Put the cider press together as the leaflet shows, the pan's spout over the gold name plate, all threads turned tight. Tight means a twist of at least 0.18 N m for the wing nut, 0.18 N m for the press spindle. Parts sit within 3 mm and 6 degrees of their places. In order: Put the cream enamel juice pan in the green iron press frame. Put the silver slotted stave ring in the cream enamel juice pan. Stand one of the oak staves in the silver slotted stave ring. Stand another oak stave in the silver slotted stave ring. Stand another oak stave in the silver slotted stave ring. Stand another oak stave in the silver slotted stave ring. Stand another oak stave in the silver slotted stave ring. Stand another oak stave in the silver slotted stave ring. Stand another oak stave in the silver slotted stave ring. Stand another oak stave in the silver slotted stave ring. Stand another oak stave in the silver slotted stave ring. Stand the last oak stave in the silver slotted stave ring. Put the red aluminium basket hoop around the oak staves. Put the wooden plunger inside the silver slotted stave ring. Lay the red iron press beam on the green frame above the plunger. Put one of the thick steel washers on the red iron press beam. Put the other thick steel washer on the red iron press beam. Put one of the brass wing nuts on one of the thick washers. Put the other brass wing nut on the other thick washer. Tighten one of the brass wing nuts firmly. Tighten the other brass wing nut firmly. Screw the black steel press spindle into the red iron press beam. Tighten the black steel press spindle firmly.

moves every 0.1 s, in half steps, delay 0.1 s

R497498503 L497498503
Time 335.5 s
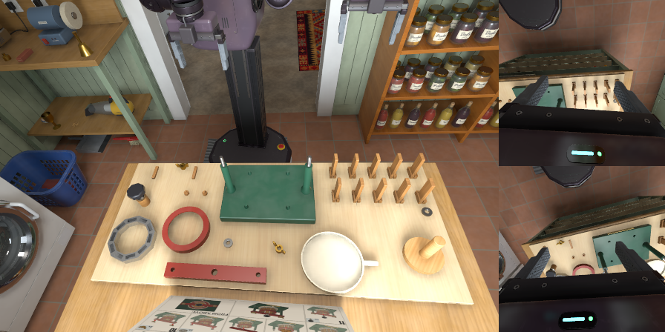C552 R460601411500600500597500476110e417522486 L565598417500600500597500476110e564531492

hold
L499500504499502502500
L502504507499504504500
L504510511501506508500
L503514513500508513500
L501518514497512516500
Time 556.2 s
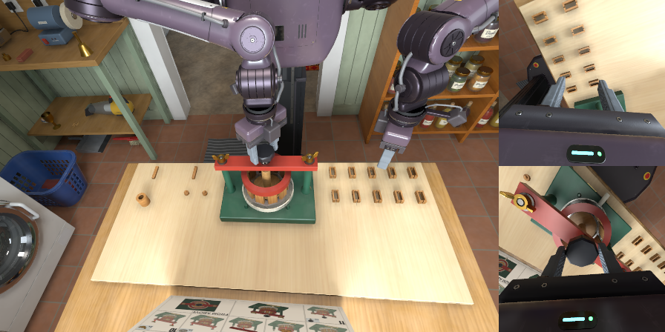C552 R496632357499600500577500564053e430540382 L569638354500600500453500412054e628545393

R499500504500530500500e498502499
R499500504500556500500
R500500503500540500500
hold
hold
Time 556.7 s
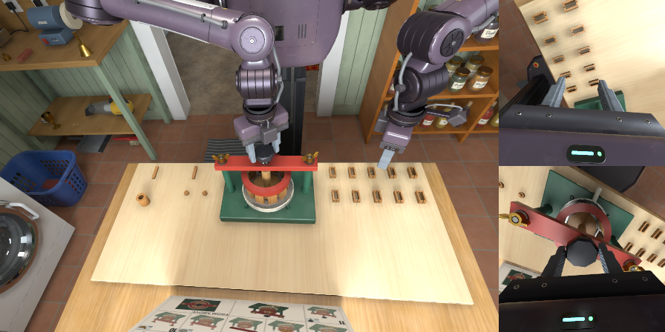C552 R496632357499600500591500542053e430541381 L569638354500600500453500412054e628545393

R499498504498504499512
hold
hold
hold
hold
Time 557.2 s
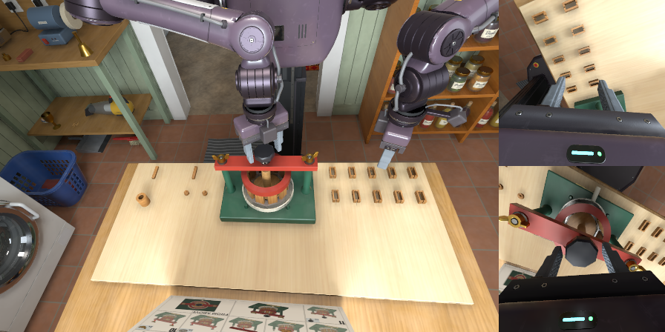C552 R496632358500600500591500541066e430541382 L569638354500600500453500412054e628545393

hold
R497498500
R497484500e506478508
R497466503e509460518
R493460505500498500500e499466520
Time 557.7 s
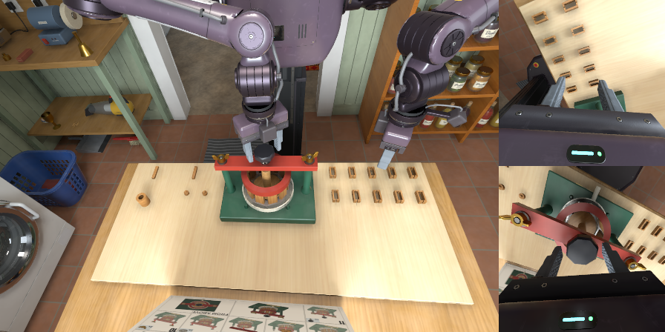C552 R496629357500600500591500540066e430536384 L569638354500600500453500412054e628545392

R479462506500494500500
R448478506500486500500
R414496509500478500500
R393510512501474498500e422510550
R383520515500470500500e421516557
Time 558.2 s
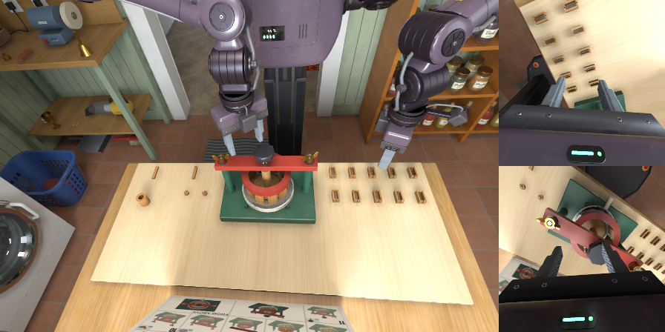C552 R479625359500600500584500554066e416535394 L569638354500600500453500412054e627545392

R383526515500468500500e426524561
R383528515500470500500e432530563
R383528515500470503500
R385530513500470503500
R390532513499470502500
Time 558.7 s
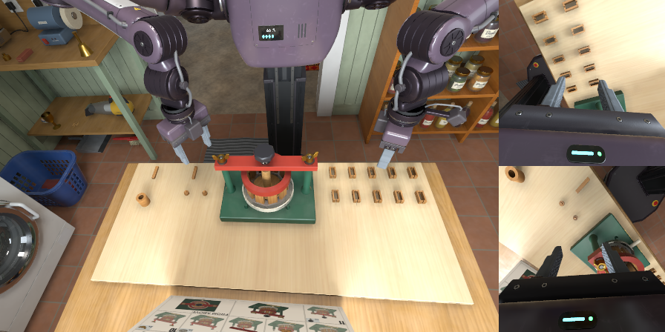C552 R447633363500600500564499576066e396544413 L569638354500600500453500412054e628545392

R400530513499474502500
R427520509500482503500
R456512505502488501500
R480504502499494502500
R496500502499498502500
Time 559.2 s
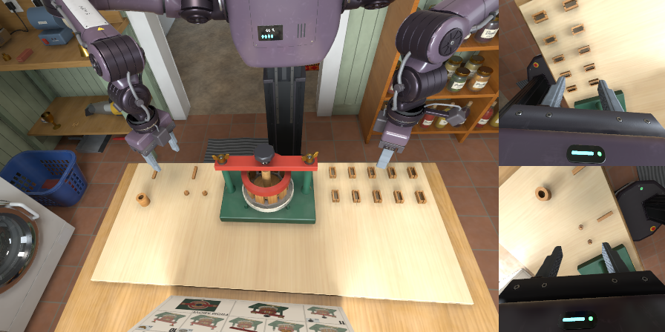C552 R429639365500600500551500586066e389552424 L569638354500600500453500412054e627544392

hold
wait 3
R502498501
hold
R503498503
hold
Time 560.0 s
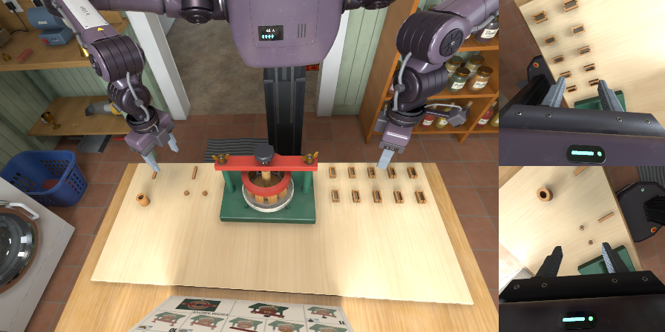C552 R429638364500600500551500586066e389552424 L569638354500600500453500412054e627544392

hold
hold
hold
hold
hold
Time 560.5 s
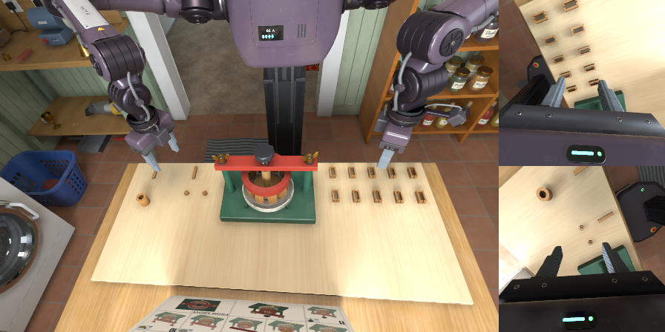C552 R430638365500600500551500586066e389552424 L569638354500600500453500412054e627544392

hold
hold
hold
hold
hold
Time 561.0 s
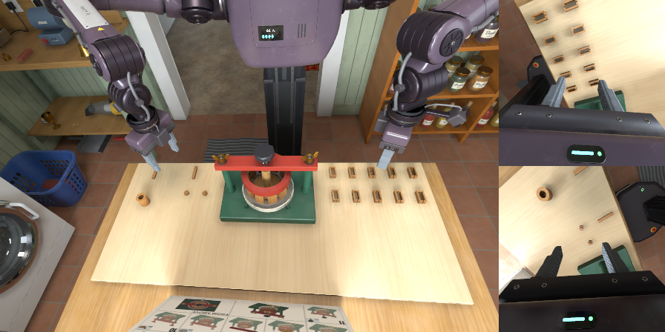C552 R430638365500600500551500586066e389552424 L569638354500600500453500412054e627544392

done
